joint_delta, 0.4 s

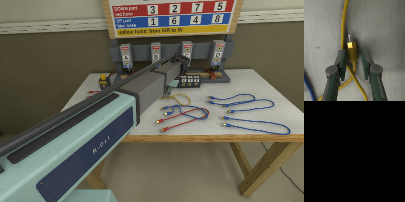R joints 27 82 174 174 17 -89 -114, 768 -294 24, 3 32 -95, 100 -9 0, 25. Torso joints 715. Base. Camera 27 -236 563, 78 4 -62, 2 -100 -5

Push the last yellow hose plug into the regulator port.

R494500500500497493477500 B500500500
